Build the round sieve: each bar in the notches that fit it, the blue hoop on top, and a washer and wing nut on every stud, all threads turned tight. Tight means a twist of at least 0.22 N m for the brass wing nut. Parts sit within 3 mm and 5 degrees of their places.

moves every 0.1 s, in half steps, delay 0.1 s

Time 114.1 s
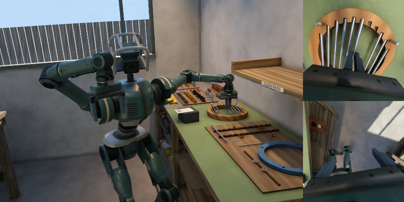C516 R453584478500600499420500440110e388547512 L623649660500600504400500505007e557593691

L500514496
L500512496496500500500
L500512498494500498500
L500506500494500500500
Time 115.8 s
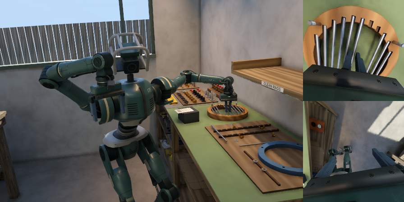C516 R453584478500600499420500440110e388547512 L623653659500600500400500505012e556593691

hold
L500484500
L500472496500502500500
L501472480500508500500
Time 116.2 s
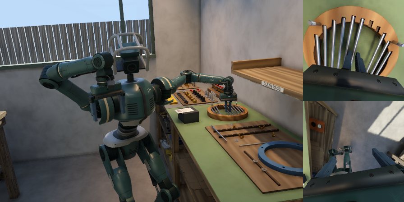C516 R453584478500600499420500440110e388547512 L623652659500600500400500505012e556593691

L501484458500514500500
L502492430500524500500
L501498412500530500510
L502500398500534500500
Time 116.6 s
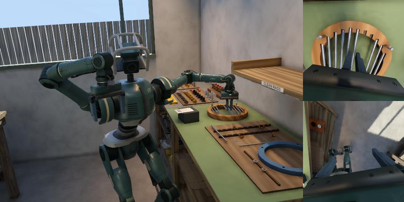C516 R453584478500600499420500440110e388547512 L624648651500600500401500515012e560593689

L501502394500536500500
L501502392500538500500
L501502392500538500500
L503502394500536500500
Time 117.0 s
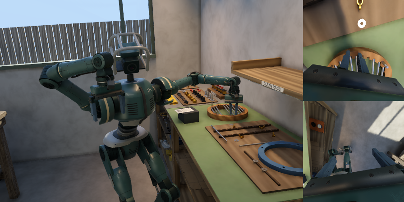C516 R453584478500600499420500440110e388547512 L625648630500600500408500540022e570596680

L503500394500536500500
L501500394500536500500
L501502394498536500500
L501502392498538500500
